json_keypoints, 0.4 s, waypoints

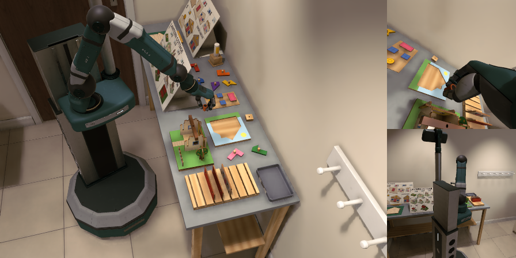R 355 433 969, 0 1 -100, 59 81 1, 9, tips 16 36 125, 21 59 125, 4 60 126. Base. Camera 1199 -237 2072, -53 38 -76, 57 82 1
{"arm": {"points": [354.5, 431.4, 1089.2, 346.2, 420.9, 969.1, 363.2, 444.1, 969.3], "thumb": [15.9, 35.8, 124.6], "index": [21.1, 59.2, 124.8], "middle": [4.3, 60.0, 126.0]}, "base": [0.0, 0.0, 0.000]}

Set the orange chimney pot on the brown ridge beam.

{"arm": {"points": [371.3, 365.7, 1076.4, 364.9, 358.3, 956.4, 378.4, 373.1, 956.4], "thumb": [14.9, 44.8, 121.6], "index": [20.7, 54.6, 123.3], "middle": [4.3, 54.0, 123.0]}}
